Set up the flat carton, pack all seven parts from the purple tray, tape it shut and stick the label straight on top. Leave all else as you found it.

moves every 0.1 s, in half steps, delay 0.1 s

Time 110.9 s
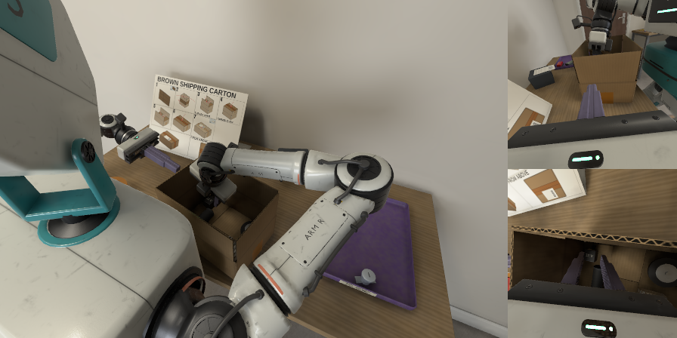C542 R467643373485592536577534446040e544567317 L439629387586531459457500410000e321606371

R511380484492500491500
R509380485491500489500
R511386486492498491500
R519392489492498491500
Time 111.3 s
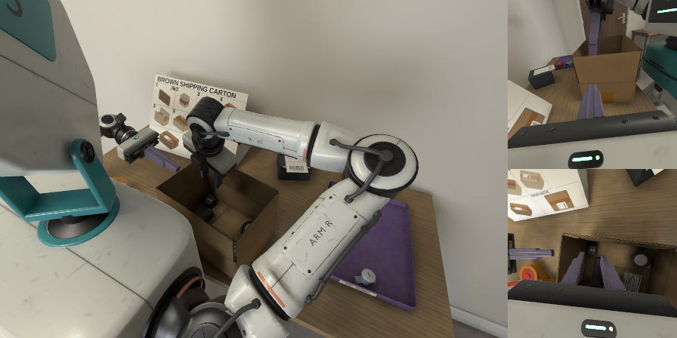C542 R469613369492595531580525445040e540555312 L439629387586531459457500410000e321606371

R546418495494494492527
R581456502494488492500
R607490506494480492500
R617514508493470490500
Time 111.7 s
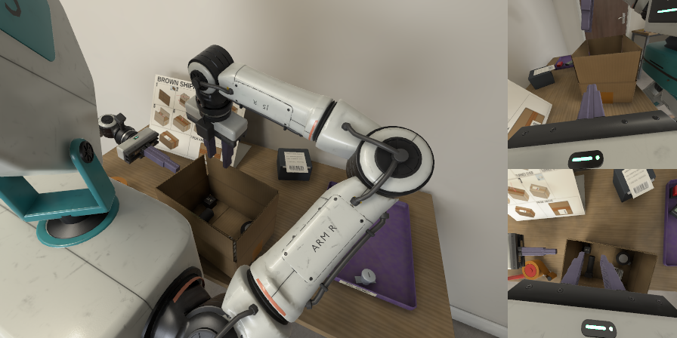C542 R485602369495596526586517452040e545555306 L439629387586531459457500410000e321606371

R617526508491464489500
R617532508491460489500e536538471
R617534508491460489500
R616536506491460489500
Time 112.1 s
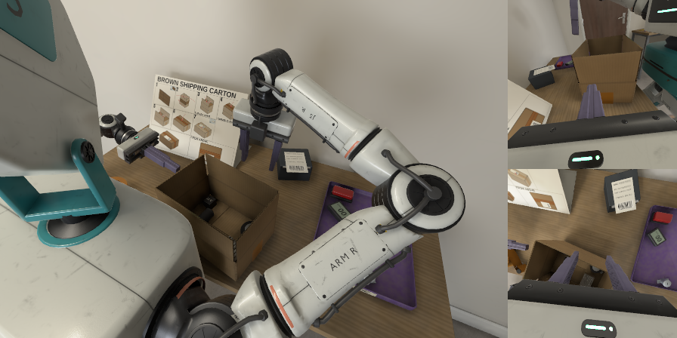C542 R508607371496598519596509474067e554564299 L439629387586531459457500410000e321606371

R615538509491460489500
R615540509490460491500
R614542507490460493500
R612544508490458493500
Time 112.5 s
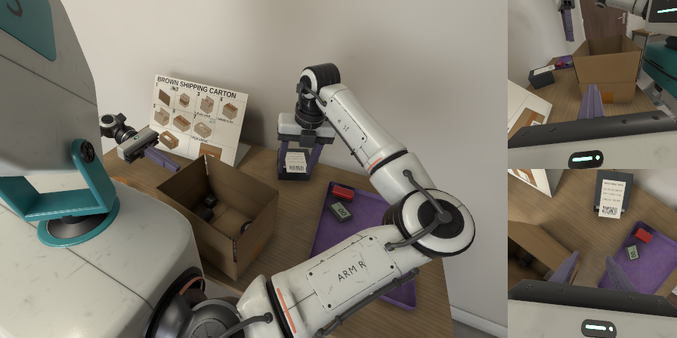C542 R533616372497599510600503504067e558572297 L439629387586531459457500410000e321606371

R611546508490458493500
R609550509490460493500
R606556508493466494500
R602564508496474495500
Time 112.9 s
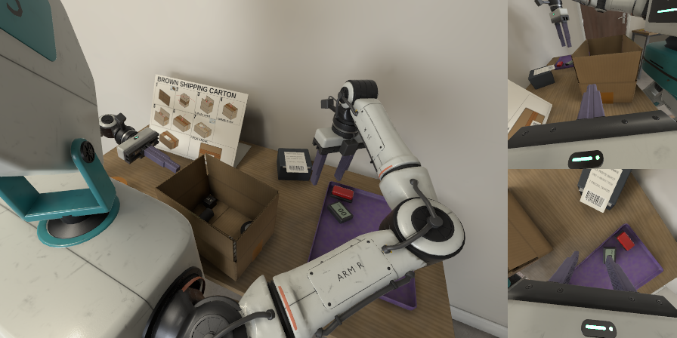C542 R558627374498600502594501534067e558578300 L439629387586531459457500410000e321606371

R575554507497484497500
R535526504
hold
hold
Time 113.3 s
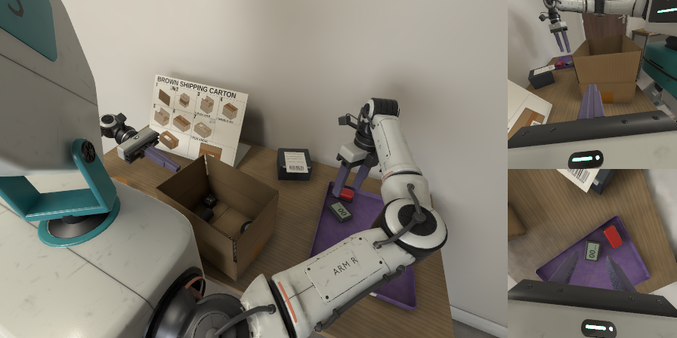C542 R570636374499600499590501543067e557581302 L439629387586531459457500410000e321606371

hold
hold
R501540502e504510494
R501580502
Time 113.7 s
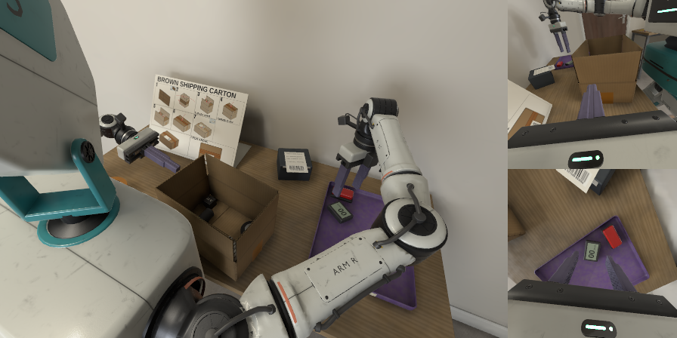C542 R570636375500600500590500543067e558581302 L439629387586531459457500410000e321606371

R502594499
R502586499
R500566500
R500542500
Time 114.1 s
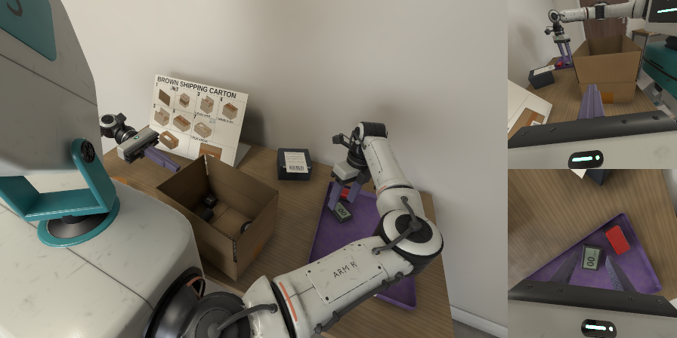C542 R571656375500600499591501542067e559589301 L439629387586531459457500410000e321606371

R500518500
hold
hold
R500500500502500499460
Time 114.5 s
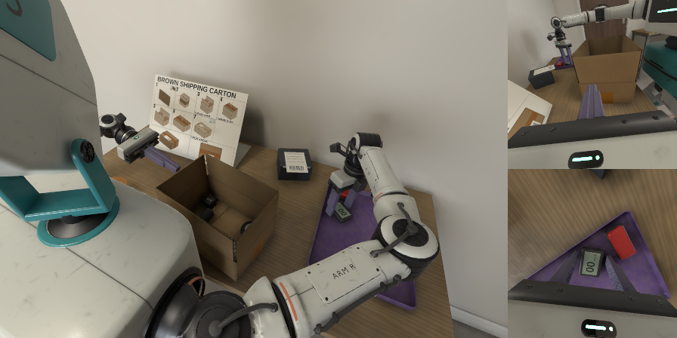C542 R571659375500600500591501542067e559590301 L439629387586531459457500410000e321606371

R500500500500500500460
R500500500500500500460
R498500501
hold
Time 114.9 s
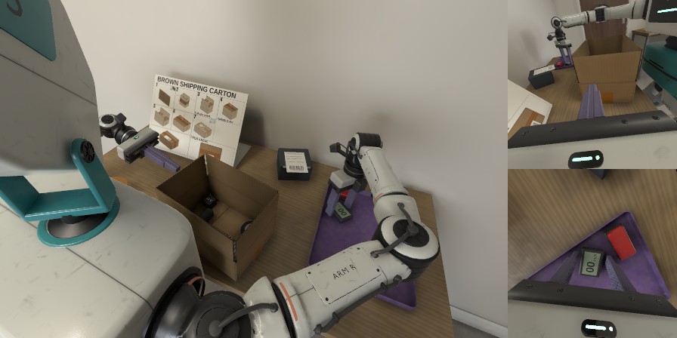C542 R570659375500600500591500543052e559590300 L439629387586531459457500410000e321606371

R500500500500500500460
R500500500500500500490
R500500500500500500490
R500500500500500500490
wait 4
R497446499
R490392498500504500500
R475372493500508500500
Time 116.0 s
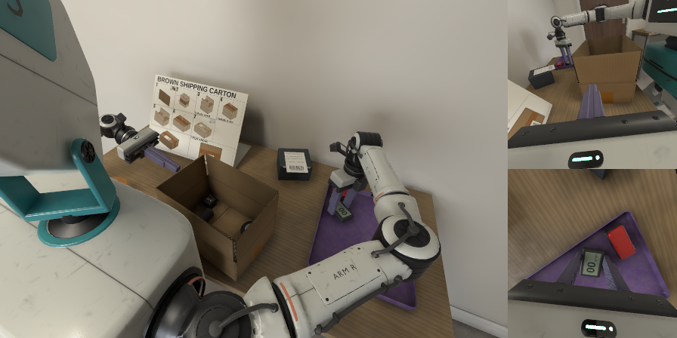C542 R570651375500600500591500542051e559585300 L440629387586531459457500410000e321606371

R460382489498514501500
R445392485498522501500
R429398483500528500500e491450495
R417408480500530500500e490450491
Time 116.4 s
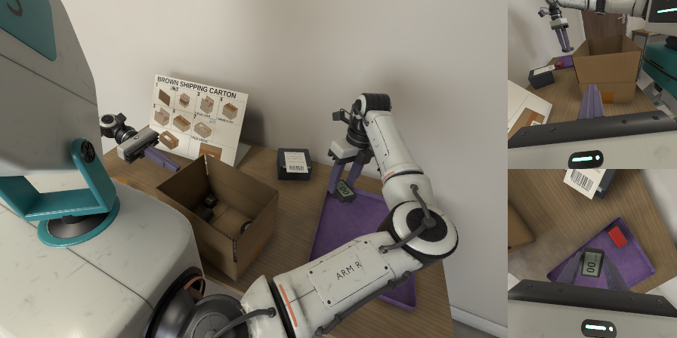C542 R560626372500600500596500530051e558575298 L439629387586531459457500410000e321606371

R409416476498532501500e484442489
R401426473498534501500e478432490
R397432473499534503500e476436491
R392438473499534503500e473442494
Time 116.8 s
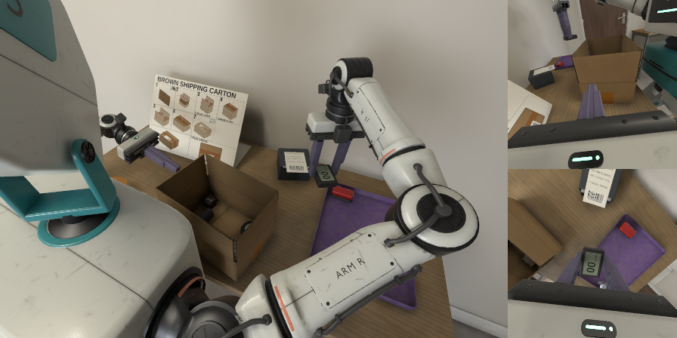C542 R540608367501600501600499505051e554561296 L439629387586531459457500410000e321606371

R390446472499534503500e466438497
R385452472498534501500e464442498
R382458471499534503500e463450505
R380466470499534503500
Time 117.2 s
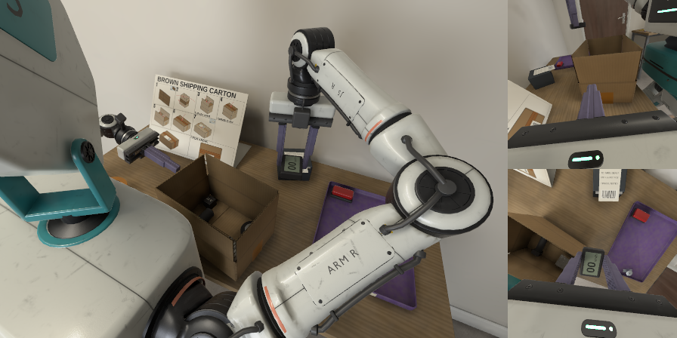C542 R516596360501600500598499479051e546549296 L439629387586531459457500410000e321606371

R380476470499534503500
R378490470501534502500
R380508470501532502500
R393538475499526503500
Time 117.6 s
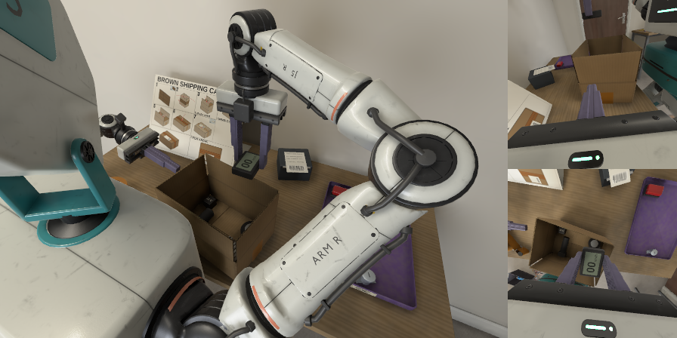C542 R490593353501600501589499455051e536540298 L439629387586531459457500410000e321606371

R412570479499520503500
R438596483499514503500
R461612486499508503500
R481622491
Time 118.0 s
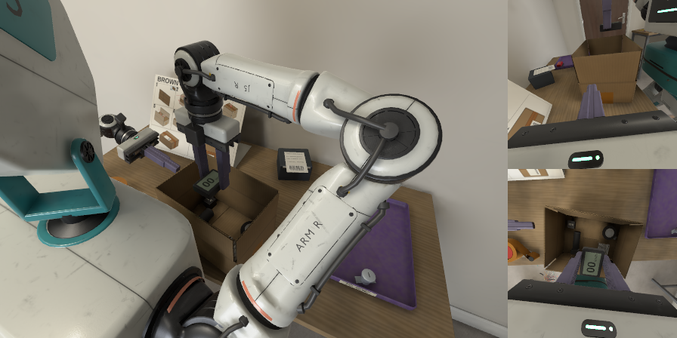C542 R473609348501600500582499443051e533540304 L439629387586531459457500410000e321606371

R492626492
R495626493
R495624493
R491616495
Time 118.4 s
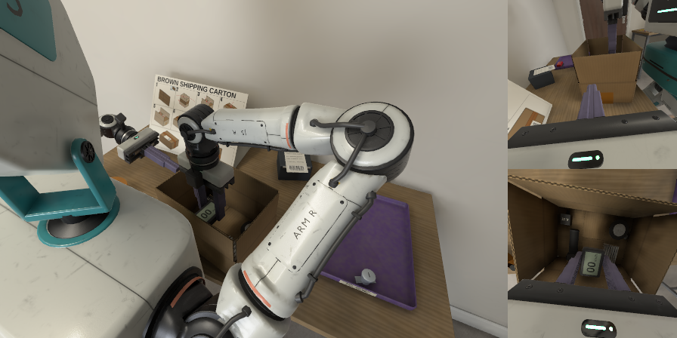C542 R471637347500600499582499443051e533548313 L439629387586531459457500410000e321606371

R488604499
R492576501
R498548501
R500522500
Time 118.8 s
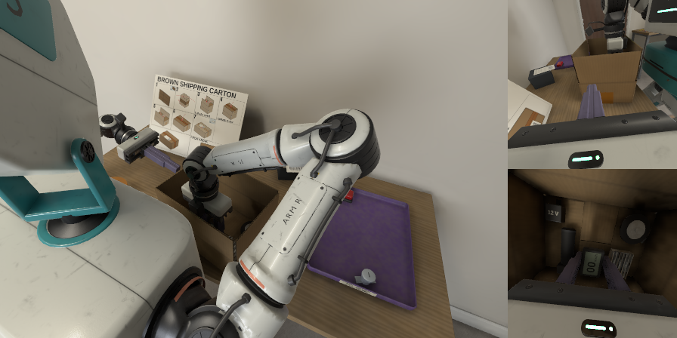C542 R469658346500600500582500443051e530554321 L439629387586531459457500410000e321606371

hold
hold
R500500500500500500510
R500500500500500500509
hold
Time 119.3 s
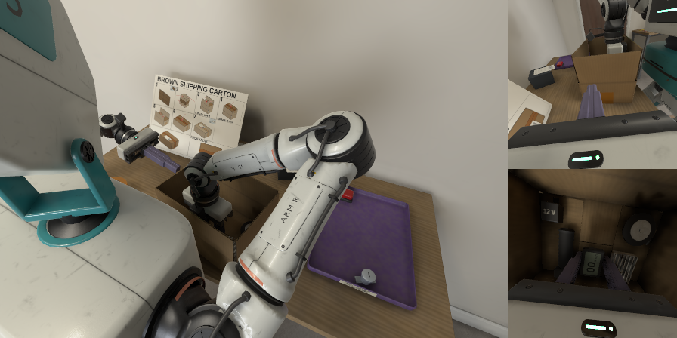C542 R469659346500600500582500443051e530555322 L439629387586531459457500410000e321606371

hold
R500490500
R501448502
R503402501e510458454
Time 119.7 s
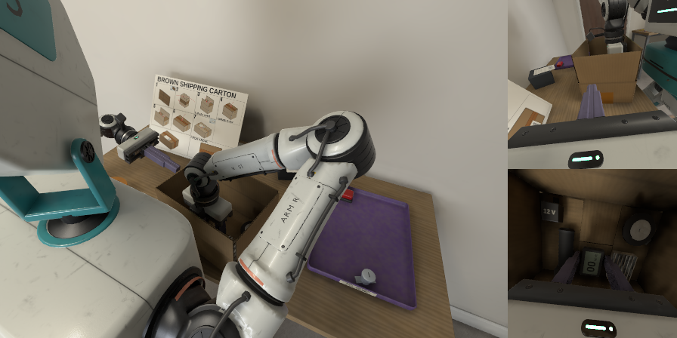C542 R469657346500600500582500443060e531553320 L439629387586531459457500410000e321606371

R503382503
R504380505
R507380506
R509380505
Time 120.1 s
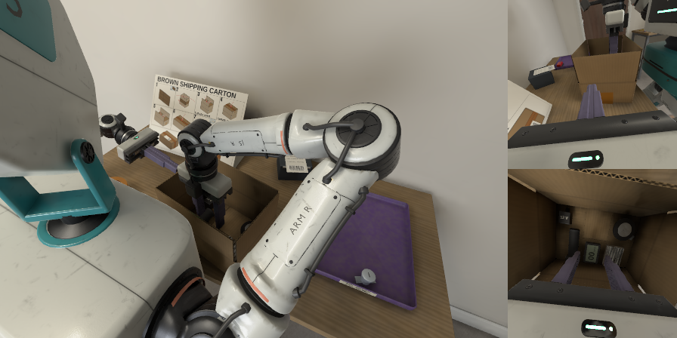C542 R470631347500600500582500443060e533544309 L439629387586531459457500410000e321606371

R512384508500502500500
R523392514499504498492
R551412526497512497500
R578436538498520495500
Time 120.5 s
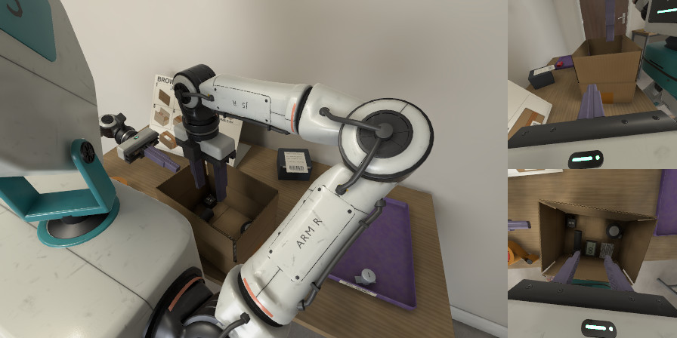C542 R474607350500600500581500441060e534540303 L439629387586531459457500410000e321606371

R598464549497530493500e506498489
R606488552497540488500
R609504555499544487500
R611514554499546487500
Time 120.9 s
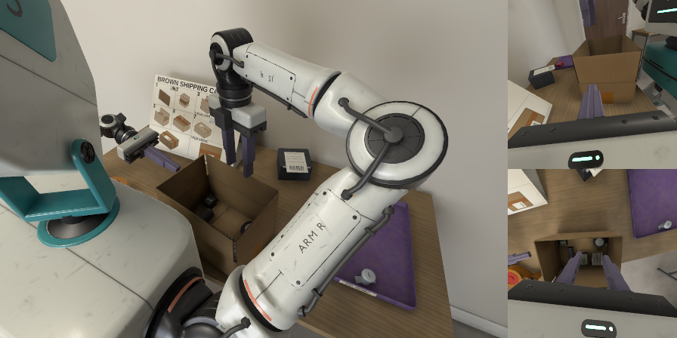C542 R495600360506600497563494423052e535541302 L439629387586531459457500410000e321606371

R613522553500546485500
R610528552502546484500
R608530553502546484500
R610534552504546483500
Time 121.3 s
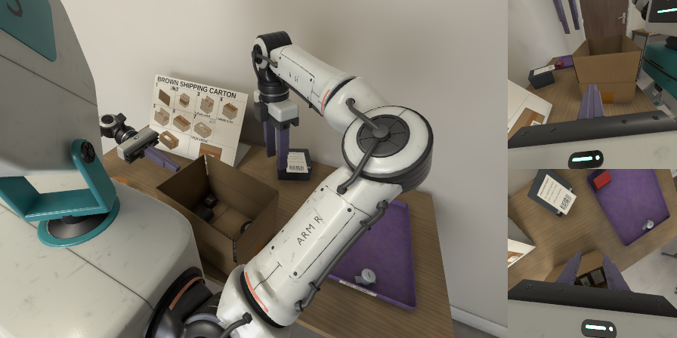C542 R522605373514599493528489405052e536545307 L439629387586531459457500410000e321606371

R608538551505546482500
R608540551505546482500
R607546549505546482500
R604552548507544482500
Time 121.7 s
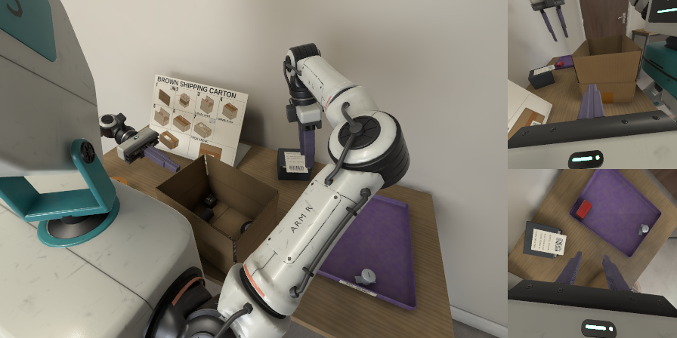C542 R543612383521597489497490401052e534553316 L439629387586531459457500410000e321606371

R601558546510542483500
R595566543508538483500
R587578539507530486500
R575582531506520489500
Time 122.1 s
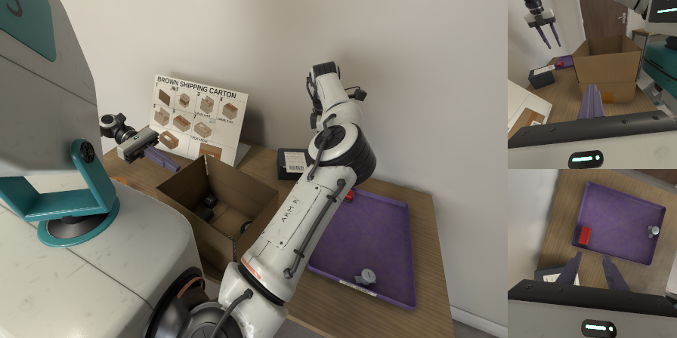C542 R564626392528595486466496406052e531567329 L439629387586531459457500410000e321606371

R545554518503510492500
R517520508
hold
hold
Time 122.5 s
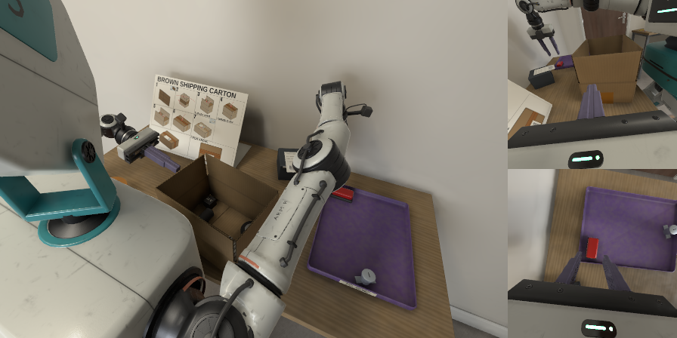C542 R572635395531594486460500408052e529574332 L439629387586531459457500410000e321606371

hold
hold
R508538494e525516487
R521576489500498500500
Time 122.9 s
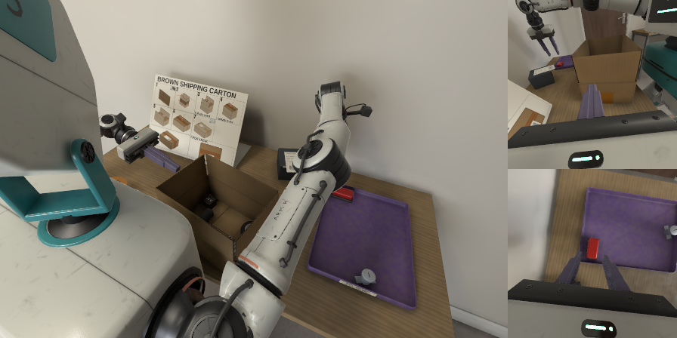C542 R573640394531594486460500408052e531575331 L439629387586531459457500410000e321606371

R527592488
R526582489
R520560491
R513538494
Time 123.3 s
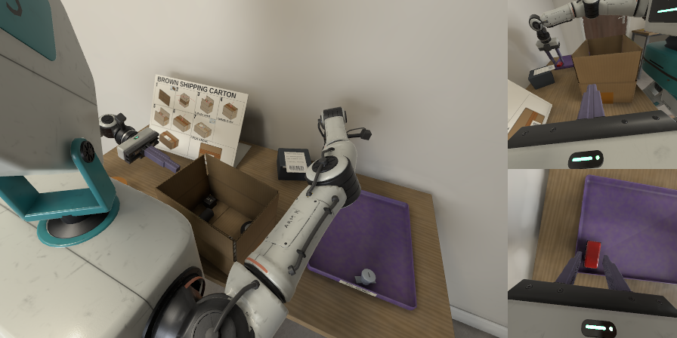C542 R578656392531594486461500408052e536582329 L439629387586531459457500410000e321606371

R505518498
hold
hold
R500498500500498500460
R500498500500498500460
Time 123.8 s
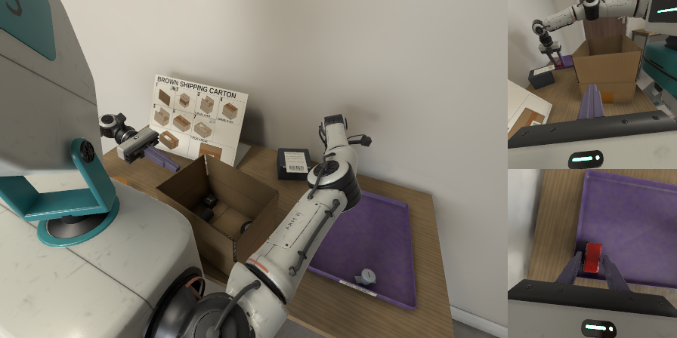C542 R578657392531594487461500408052e537583329 L439629387586531459457500410000e321606371

R500500500500500500460
R500500500500500500460
R500500500500500500490
R500500500500500500490
R500500500500500500490
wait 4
R496452500
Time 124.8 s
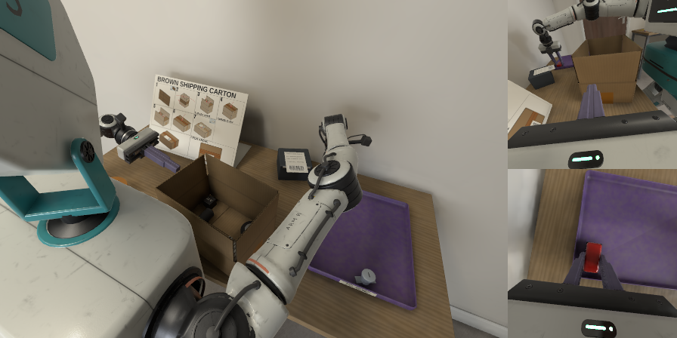C542 R578657392532594487462500408035e537583329 L439629387586531459457500410000e321606371

R488402497501496502500
R467384490501490502500
R448398481500482504500
R432412475498472505500
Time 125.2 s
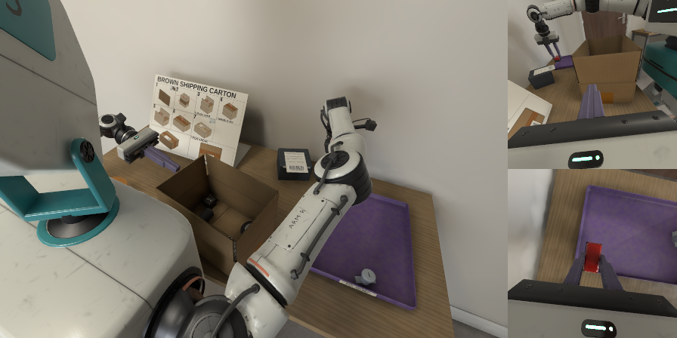C542 R573638390532594489467500406035e540569322 L439629387586531459457500410000e321606371

R420422472499464507500
R410430469499458507500
R405436467499456507500
R401442467501456506500
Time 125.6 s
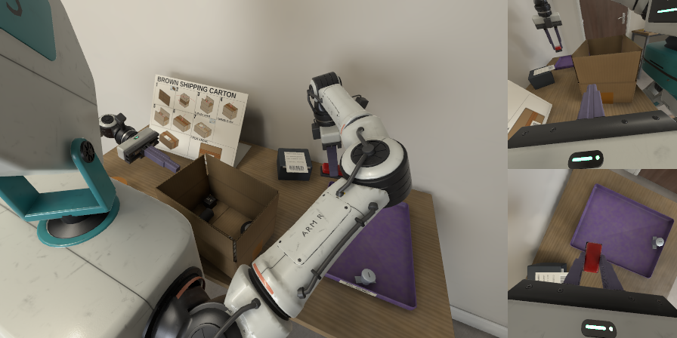C542 R556621384530595498495499400035e544556309 L439629387586531459457500410000e321606371

R398448466500454504500
R397452464499454503500e495464463
R395454465499456503500
R393456466501454502500
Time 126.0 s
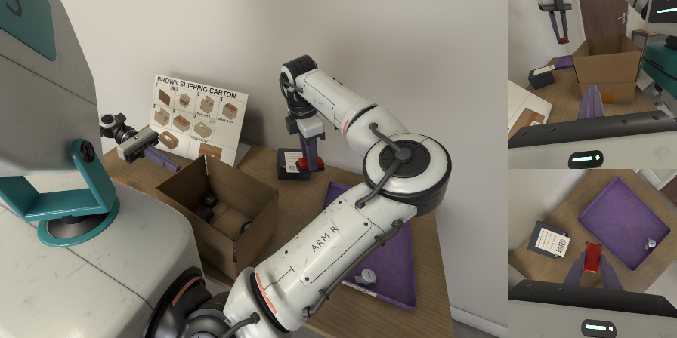C542 R534609376527596509529500404035e543548300 L439629387586531459457500410000e321606371

R391460465501454502500
R390466463502454499500
R388472464501454497500
R388480464503456497500
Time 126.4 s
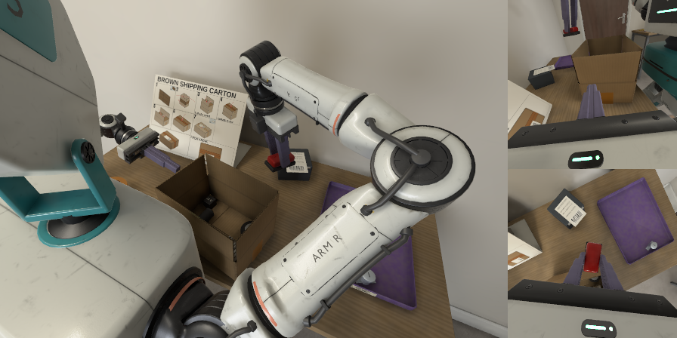C542 R507600367523595520563501422035e540543297 L439629387586531459457500410000e321606371

R390492463503460497500
R395516465501468497500e468476512
R407544471499476498500
R438576483500486500500
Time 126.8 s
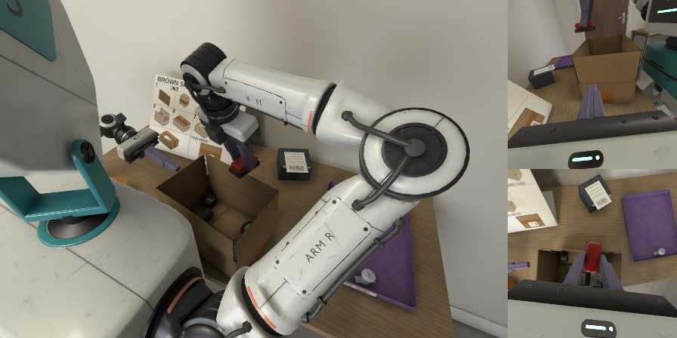C542 R487602360521594527579500439035e533538299 L439629387586531459457500410000e321606371

R470600496
R491614504499498503500
R497618508
R501618508e498534545
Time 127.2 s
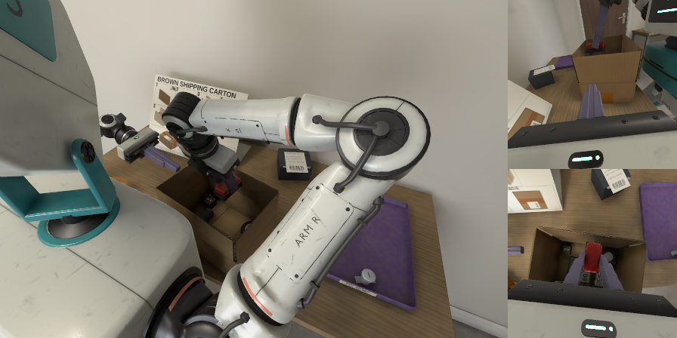C542 R481624360520594528582500442035e533544309 L439629387586531459457500410000e321606371

R505616507e495534544
R510606502
R512592497
R507568497
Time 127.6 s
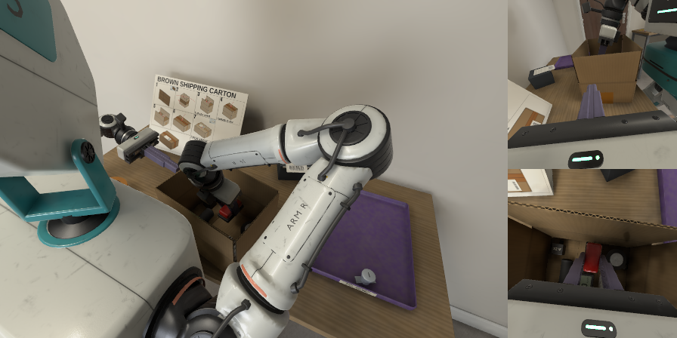C542 R483648361520594528582500442035e532552318 L439629387586531459457500410000e321606371

R502544499
R500522500
hold
hold
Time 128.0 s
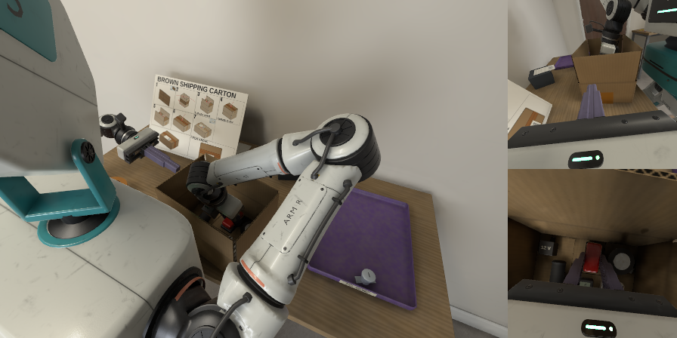C542 R483657360520594528582500442035e532555321 L439629387586531459457500410000e321606371

hold
R501500502500500500510
R501500502500500500509
R500500500
hold
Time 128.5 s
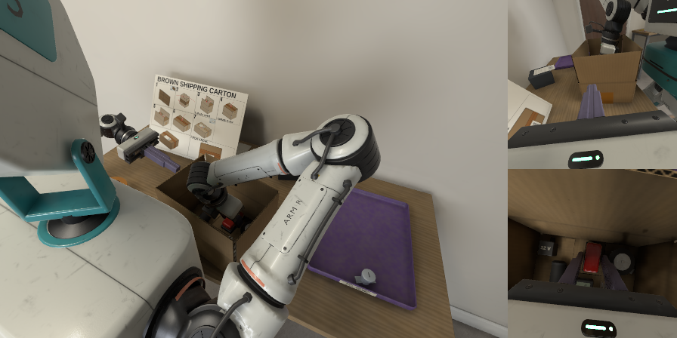C542 R484657360519594528582500443044e532555321 L439629387586531459457500410000e321606371

R495472493
R488426483
R488392481e502444449
R492380492e504448444
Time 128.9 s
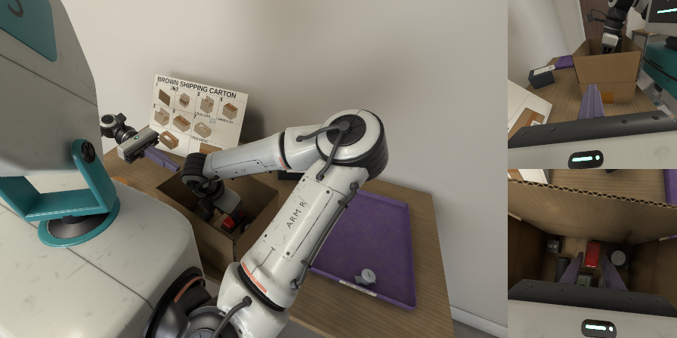C542 R481639358519594528582500443044e533548314 L439629387586531459457500410000e321606371

R498378501e505460447
R500378504e503466453
R503380503e500470456
R510384498
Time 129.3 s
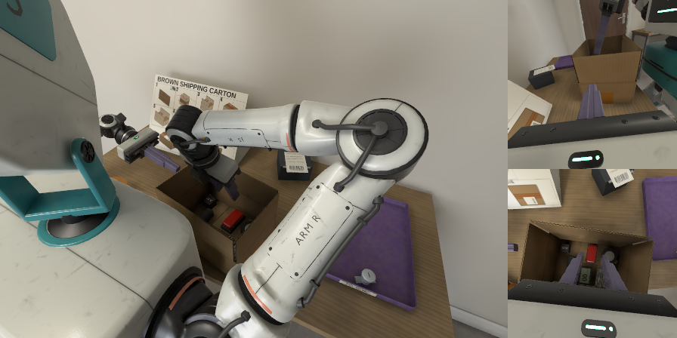C542 R482616358519594528582500443044e533540303 L439629387586531459457500410000e321606371

R531398486498506501516
R562420471499514503500
R589448459498522505500
R606478452496530506500
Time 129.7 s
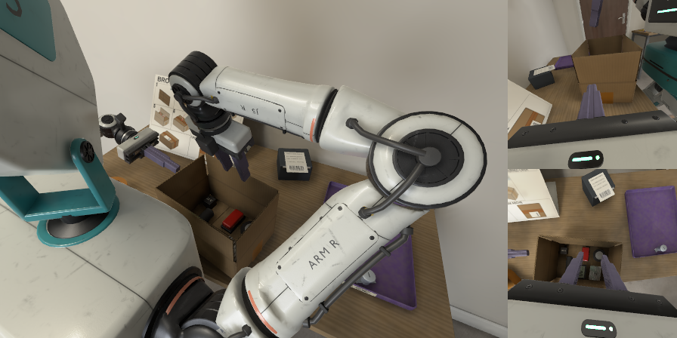C542 R497597351519595525574503433060e541540290 L439629387586531459457500410000e321606371

R610502448496536506500e556538423
R610516448496538506500e551544423
R610524448496538506500e547552427
R610530448495538504500e542558431
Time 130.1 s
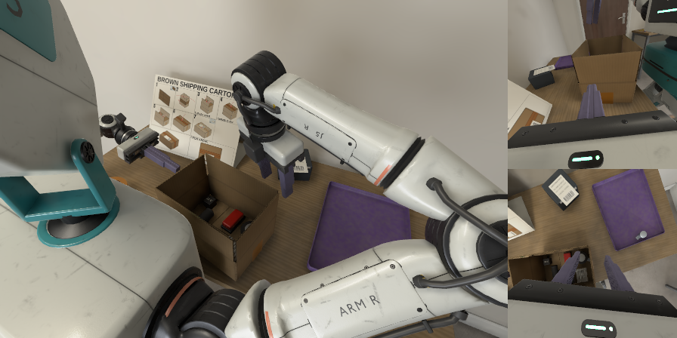C542 R518600341519596518556505417060e553551273 L439629387586531459457500410000e321606371

R610534448495538502500e536562436
R608540448495538502500e530564439
R607546449495538502500e525566441
R605550450496538502500e518566446
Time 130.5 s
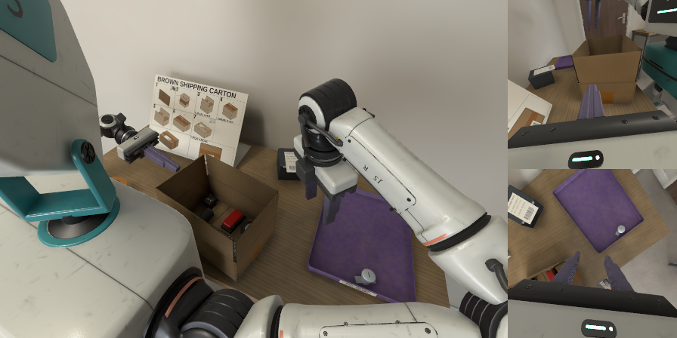C542 R541608330519598510531503405060e560565259 L439629387586531459457500410000e321606371

R601556452496538500500
R597564453496538500500
R589576459495532498500
R579590466497524497500
